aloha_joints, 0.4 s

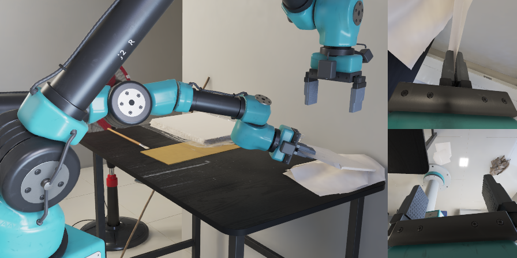R joints 10 25 91 -22 62 5, 597 -476 313, 0 0 -100, -9 -100 0, 94. L joints -27 95 18 50 19 16, 864 -311 101, 59 -74 -32, 20 -25 95, 2. Camera -426 -889 532, 77 59 -26, 61 -79 1
[-0.468, 1.657, 0.310, 0.881, 0.333, 0.281, 0.02, 0.182, 0.441, 1.581, -0.389, 1.089, 0.084, 1.00]

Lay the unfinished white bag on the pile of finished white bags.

[-0.478, 1.746, 0.236, 0.600, 0.356, 0.549, 0.05, 0.182, 0.441, 1.582, -0.389, 1.089, 0.085, 1.00]
